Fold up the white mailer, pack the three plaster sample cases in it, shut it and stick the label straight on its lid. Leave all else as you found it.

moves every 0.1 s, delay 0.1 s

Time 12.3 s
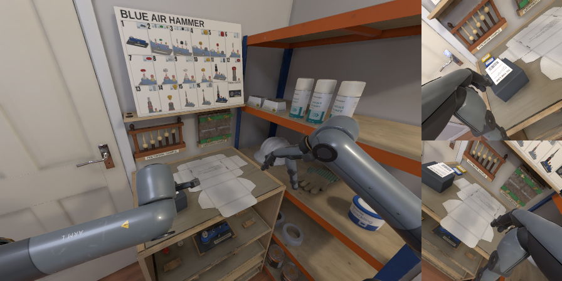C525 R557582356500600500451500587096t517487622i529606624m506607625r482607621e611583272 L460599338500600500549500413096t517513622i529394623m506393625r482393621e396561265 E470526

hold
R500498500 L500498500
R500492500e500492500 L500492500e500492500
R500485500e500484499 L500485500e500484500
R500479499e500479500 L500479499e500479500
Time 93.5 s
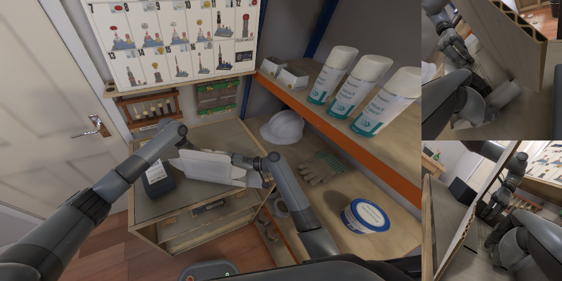C546 R517655352450585517420447527000t516545619i524551624m506549623r487542558e573620254 L472651360482598508404480522012t517466623i525437625m506437624r487459557e418597287 E493547

Ri500495497m500497498r500499502 Lt500499500r500498511
Rt502507498i500494497 L497508501497500500500r500498509
Rt502508498m500495497r500499502 Li500502499
Rt502509497i499492497 Lt500499500m500502500
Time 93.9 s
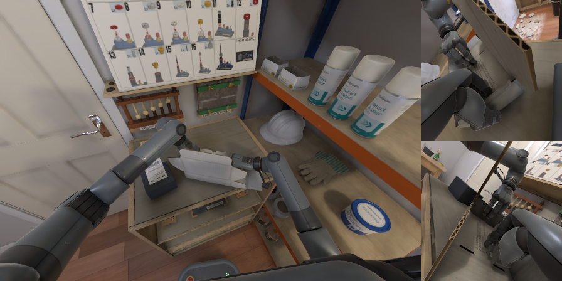C546 R517655352450585517420447527000t516544620i524552624m506550624r487542559e574620253 L472649360484598510404482523015t517469623i525437625m506438625r487460566e417597286 E493547

Rt501501500i500496499m500498499r500501498
Rt500496501i500499500m500501500 L497511500496499501500
Rr500500499 L495515499493498503500i500502500
Rt500497501r500499502 L493517499491498504500m500502499
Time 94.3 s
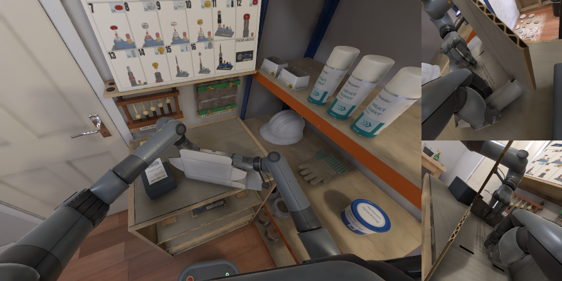C546 R517655352450585517420447527000t516543621i524553625m506551624r487542558e574620253 L472649360484598510404483522013t517468623i525438624m506439625r487460566e417597287 E493547

Rm500499500 Li500502500
Rr500500502
Lm500501499
Rm500499499r500500501
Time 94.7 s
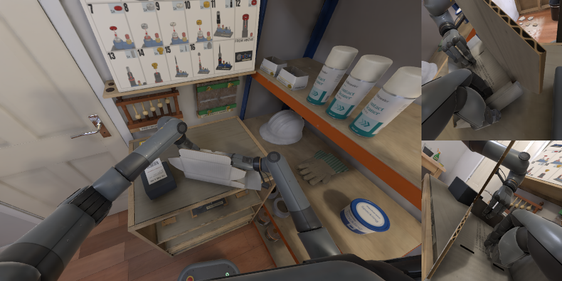C546 R517655352450585517420447527000t516542621i524553625m506551625r487541560e573620254 L471649361482598506404481522012t517468623i525439625m506439625r487460565e418596288 E493547

L494514500494499500500t500505500i500495500m500495499r500498510
Ri500498499m500499499 L496510501492498498500t500510500i501488499m500488499
L497505501490498495500t500515500i502482499m500483500r500498510
L499502502490499494500t500518500i502482500m500482501r500499510
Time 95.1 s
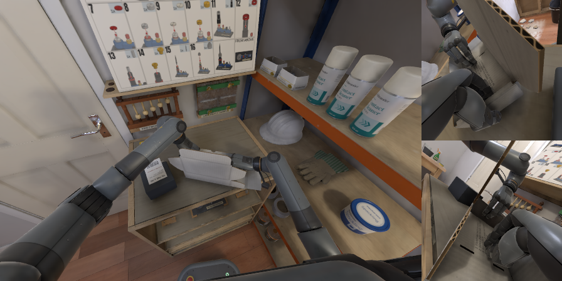C546 R517655352450585517420447527000t516542621i524552625m506551624r487541561e573620254 L471649360484599503404484522021t517472623i525435624m506435624r487460566e419596289 E493547

L501502503492499495500t500517500i501484501m500484501
Rm500498499 L504503502496499496500
L505504501498499496500m500495500r500499506
R501501501t501508497i499493497m500494497r500500501 L506505501500499496500i500499500r500500504
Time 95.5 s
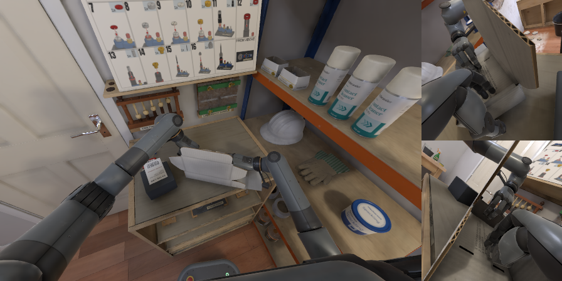C546 R517655351450585517420447527000t516542621i524552625m506551624r487541561e574620253 L473647360493600495403494522061t517492624i527414625m506414625r487460572e421595290 E493547

R505497500500501501500t502514494i499490496m500492495r500500499 L506505500501500497500
R514489497501502503500t501505498i500495498m500496498r500500497 L506503500501500497500r500500497
R525482493503503505500t500497501i500499500m500500501 L506501500501500497500r500500493
R535481488505503506500r500501498 L506503499r500500492
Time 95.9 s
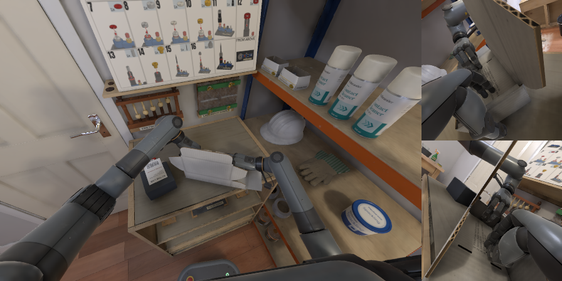C546 R520653350449584518421445528000t516543621i524552624m506549623r487541560e575620250 L476648359498600497402499521064t517494624i527413625m506413625r487460575e421596288 E493547

R541483481506502507500i500499500r500500501 L505505499
R545486475508502506500m500500499 L504506500
R540490467509502505500r500500502 L503508500
R525496457509500504500m500499499r500500502 L501512499
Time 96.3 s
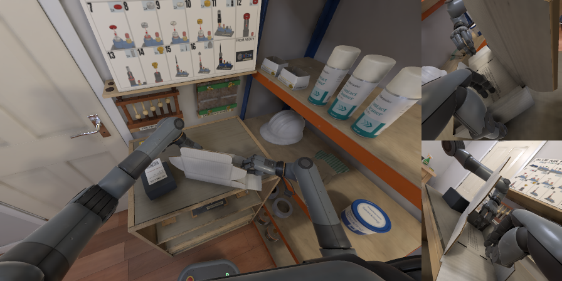C546 R537645343442577528428436526000t516541622i524552625m506550625r487542559e579618239 L478650360499600497402500522064t517494624i527413625m506413625r487460567e423597288 E493547

R511501454509499503500 L499514499
R503503460508500502500 L499514499
R500503472505500501500i500498499 L499513500
R500503488502499501500 L498513500
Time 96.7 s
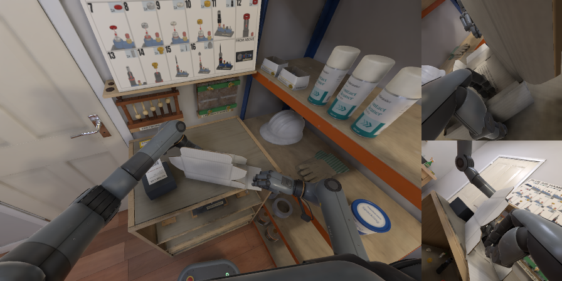C546 R544644326439569539431430518000t516541622i524552625m506550624r487542561e576616221 L478654360500600498402501522064t517494624i527413625m506413624r487460567e424598289 E493547

hold
Lm500499502
Rt500500501 L498512500500499503500
hold
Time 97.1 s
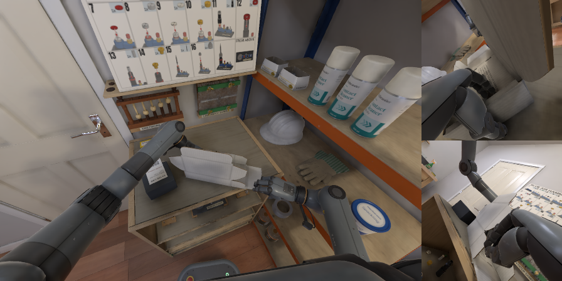C546 R544644322438568540431429516000t516540622i524552625m506550624r487542561e575615218 L479655360502600497402503522064t517494624i527414625m506414623r487460567e424598289 E493547

Li500499500m500498502
Rt500501500
R500501503
R500502504 Lm500497503
R501502504
